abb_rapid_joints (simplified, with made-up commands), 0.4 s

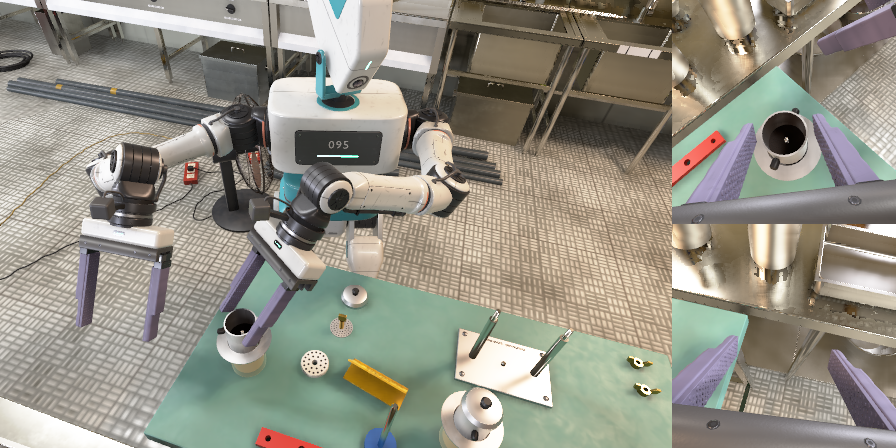R joints 81 57 -48 102 -121 99 45, 585 -378 121, 62 -16 -77, -25 -97 0, 104. L joints 97 -6 -64 57 -103 75 7, 591 -181 134, 37 -53 -77, -82 -57 0, 66. Torso joints 193. Base. Camera 951 -73 699, -72 7 -69, 5 100 5
T_ROB_R: MoveAbsJ [80.6,56.9,-48.2,101.7,-121.5,98.7,45.1], v10, fine, tool0;
T_ROB_R: g_MoveTo 103.9;
T_ROB_L: MoveAbsJ [96.7,-6.2,-64.5,56.9,-103.3,74.8,7.3], v10, fine, tool0;
T_ROB_L: g_MoveTo 65.8;
Set_torso [193.4];
Set_base [0.0,0.0,0.0];

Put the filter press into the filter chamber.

T_ROB_R: MoveAbsJ [87.6,53.1,-47.6,96.3,-120.6,104.1,41.9], v150, fine, tool0;
T_ROB_R: g_MoveTo 56.2;
T_ROB_L: MoveAbsJ [97.1,-2.7,-61.8,62.1,-101.5,74.3,6.1], v100, fine, tool0;
T_ROB_L: g_MoveTo 73.8;
